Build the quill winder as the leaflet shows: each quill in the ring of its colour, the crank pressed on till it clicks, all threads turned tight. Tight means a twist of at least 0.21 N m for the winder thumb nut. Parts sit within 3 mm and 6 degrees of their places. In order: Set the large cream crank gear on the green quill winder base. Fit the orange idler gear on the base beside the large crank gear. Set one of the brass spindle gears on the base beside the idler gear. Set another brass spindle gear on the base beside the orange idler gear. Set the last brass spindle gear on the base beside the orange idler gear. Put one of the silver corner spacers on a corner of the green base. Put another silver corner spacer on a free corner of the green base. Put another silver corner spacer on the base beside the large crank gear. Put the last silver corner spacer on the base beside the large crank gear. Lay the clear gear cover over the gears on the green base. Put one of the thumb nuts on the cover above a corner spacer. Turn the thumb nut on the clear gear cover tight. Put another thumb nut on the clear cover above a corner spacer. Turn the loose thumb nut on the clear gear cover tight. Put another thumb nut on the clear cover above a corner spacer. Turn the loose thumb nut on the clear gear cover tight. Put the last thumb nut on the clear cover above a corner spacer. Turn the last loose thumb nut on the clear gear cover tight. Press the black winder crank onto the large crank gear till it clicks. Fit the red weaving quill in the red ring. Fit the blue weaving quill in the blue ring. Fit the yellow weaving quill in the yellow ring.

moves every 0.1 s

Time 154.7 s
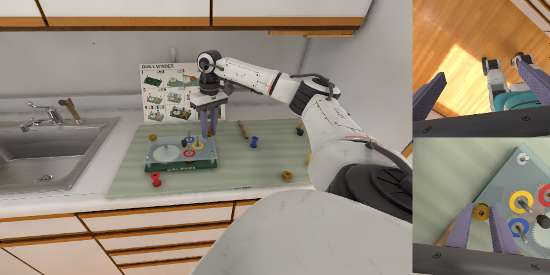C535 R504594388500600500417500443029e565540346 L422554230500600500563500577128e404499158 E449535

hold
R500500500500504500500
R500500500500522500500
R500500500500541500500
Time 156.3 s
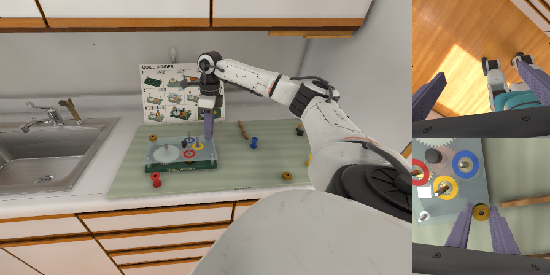C535 R504595388500600500531500595029e565541346 L422554230500600500563500577128e404499158 E449535

R500500500500552500500e500497500 Le501500500
R500500500500551500500
R500500500500552500500
R500500500500552500500
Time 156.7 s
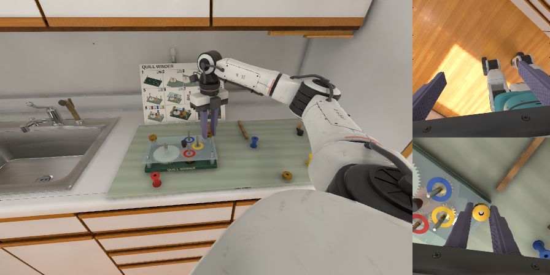C535 R504594388500600500589500545029e565540346 L422554230500600500563500577128e404498158 E449535

R500500500500551500500
R500500500500551500500
R500500500500552500500
R500500500500552500500
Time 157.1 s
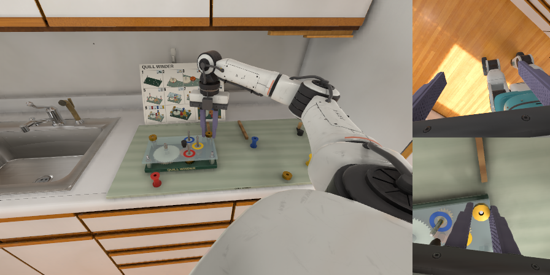C535 R504594388500600500595500469029e565541346 L422554230500600500563500577128e404498158 E449535

R500500500500552500500e501497500 Le501500500
R500500500500552500500
R500500500500552500500
R500500500500551500500
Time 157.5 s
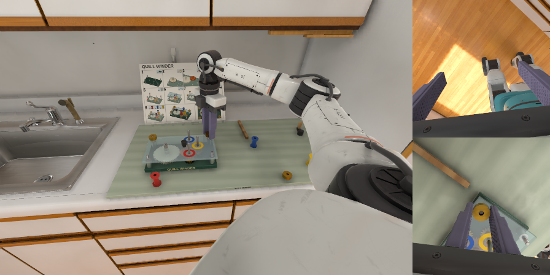C535 R504594388500600500545500411029e565540346 L422554230500600500563500577128e404498158 E449535

R500500500500551500500
R500500500500548500500
R500500500500530500500
R500500500500511500500
